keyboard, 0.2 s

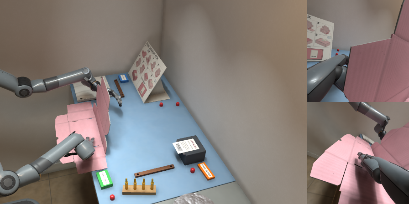R -306 1221 1128, -9 99 12, -8 -13 99, 29, tips 58 103 74, 33 143 96, 6 154 100, -22 146 95. L -204 1115 1428, 23 57 -79, -97 12 -20, 96, tips 16 12 122, 29 -106 123, 6 -107 125, -18 -107 121. Base. Camera 2059, 2 60 80, 100 -4 0

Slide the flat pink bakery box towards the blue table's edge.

R> x15 middle 0 -1 0 ring 0 -1 1 L> a24 r1 s10 e2 thumb 1 1 0
